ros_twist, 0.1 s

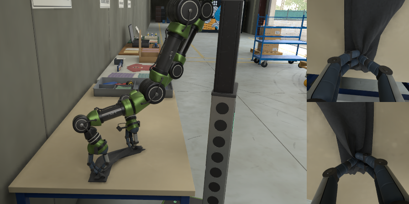R 326 226 851, 1 0 -100, 79 -61 1, 0, tips 0 -10 144, 12 2 146, -12 3 146. L 382 496 851, 4 1 -100, -96 -29 -4, 0, tips 0 9 144, 12 -4 146, -12 -5 147. Base. Camera -188 1463 1556, 29 -90 -32, -95 -31 2

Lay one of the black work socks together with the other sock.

right_twist: {linear: {x: -0.002, y: 0.000, z: -0.012}, angular: {x: 0.00, y: 0.00, z: 0.00}}
right_gripper: {position: 0.000}
right_thumb: {thumb_x: 0.000, thumb_y: 0.000, thumb_z: 0.000}
right_index: {index_x: 0.000, index_y: 0.000, index_z: 0.000}
right_middle: {middle_x: 0.000, middle_y: 0.000, middle_z: 0.000}
left_twist: {linear: {x: -0.006, y: 0.003, z: -0.013}, angular: {x: -0.01, y: 0.02, z: 0.00}}
left_gripper: {position: 0.000}
left_thumb: {thumb_x: 0.000, thumb_y: 0.000, thumb_z: 0.000}
left_index: {index_x: 0.000, index_y: 0.000, index_z: 0.000}
left_middle: {middle_x: 0.000, middle_y: 0.000, middle_z: 0.000}
cmd_vel: {linear: {x: 0.000, y: 0.000}, angular: {z: 0.00}}
